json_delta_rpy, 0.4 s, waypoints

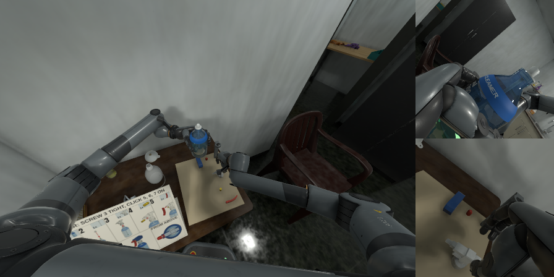R 528 -30 124, -1 1 -100, 90 43 0, 46, tips 17 16 123, 26 78 124, 6 78 124, -15 79 121. L 493 70 357, -75 -66 -3, -66 75 1, 64, tips 17 3 124, 26 -78 124, 6 -78 125, -16 -81 121. Base. Head 6 49. Camera 129 8 804, 66 7 -75, 10 -100 0

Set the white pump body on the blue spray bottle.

{"right": {"position": {"x": -0.7, "y": -1.1, "z": -5.2}, "rotation": {"roll": -0.1, "pitch": 0.0, "yaw": -0.3}, "grip": 0.48, "thumb": {"thumb_x": -0.5, "thumb_y": -0.2, "thumb_z": -0.2}, "index": {"index_x": 0.1, "index_y": 0.2, "index_z": 0.0}, "middle": {"middle_x": 0.0, "middle_y": -0.1, "middle_z": 0.0}, "ring": {"ring_x": -0.3, "ring_y": -0.2, "ring_z": 0.0}}, "left": {"position": {"x": -0.4, "y": -0.1, "z": 0.5}, "rotation": {"roll": 0.0, "pitch": -0.1, "yaw": 0.0}, "grip": 0.51, "thumb": {"thumb_x": 1.2, "thumb_y": -25.8, "thumb_z": 2.1}, "index": {"index_x": -1.9, "index_y": 19.1, "index_z": -3.8}, "middle": {"middle_x": 0.0, "middle_y": 11.1, "middle_z": -2.9}, "ring": {"ring_x": 0.0, "ring_y": 4.7, "ring_z": -0.9}}, "head": {"pan": 0.1, "tilt": -0.1}}
